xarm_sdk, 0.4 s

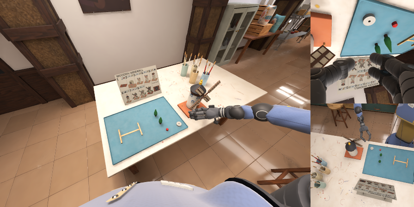R 588 -308 169, 48 65 -59, -67 71 22, 26, tips 0 -25 177, 15 23 178, -15 23 178. Base. Head -3 47. Camera 132 -13 776, 68 -3 -73, -5 -100 -1
arm.set_servo_cartesian([588.1, -308.3, 169.5, 159.2, 50.9, -152.9])
arm.set_gripper_position(144)
arm.move_thumb(0.0, -25.1, 176.7)
arm.move_index(15.2, 23.3, 177.7)
arm.move_middle(-15.2, 23.1, 177.7)
base.move(0.0, 0.0, 0.0)
head.move(-2.7, 47.1)

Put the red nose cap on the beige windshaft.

arm.set_servo_cartesian([577.1, -251.7, 149.7, 169.4, 39.5, -134.4])
arm.move_thumb(0.0, -25.4, 176.3)
arm.move_index(15.2, 23.1, 177.7)
arm.move_middle(-15.2, 23.4, 177.6)
base.move(0.1, 0.0, 0.0)
head.move(-2.6, 47.0)
